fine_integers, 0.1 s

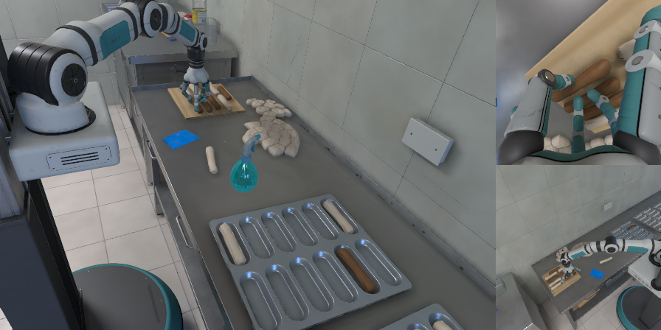R 554 537 807, 0 0 -100, 100 -1 0, 32, tips 0 -24 147, 111 -36 131, 14 20 147, -14 19 147, -108 -35 133. Base. Camera 121 -796 1467, 39 72 -58, 90 -42 8
55383,53707,80671,22352,22058,45,3178,0,-2387,14658,11117,-3603,13079,1427,1982,14698,-1361,1900,14667,-10848,-3513,13318,0,0,0

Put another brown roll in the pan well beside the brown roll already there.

55503,53755,79303,22352,22058,18,3182,0,-2341,14658,11322,-3643,12855,1441,1987,14695,-1354,1909,14657,-11236,-3631,12927,0,0,0
